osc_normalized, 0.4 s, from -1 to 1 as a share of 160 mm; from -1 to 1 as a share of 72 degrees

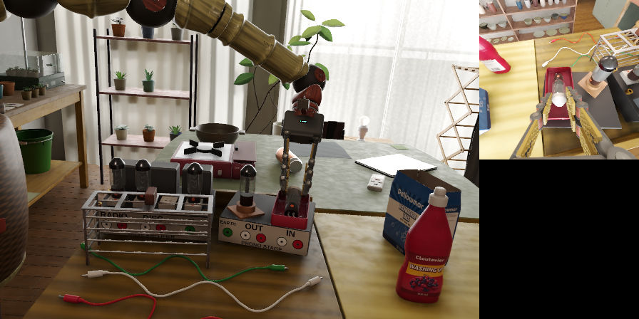R 702 352 115, 10 -63 -77, -99 -16 0, 31. Base. Camera 863 -489 445, -31 90 -31, 94 35 6

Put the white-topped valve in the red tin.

[0.008, 0.000, -0.010, -0.002, 0.001, 0.000, 0.30, 0.000, 0.000, 0.000]
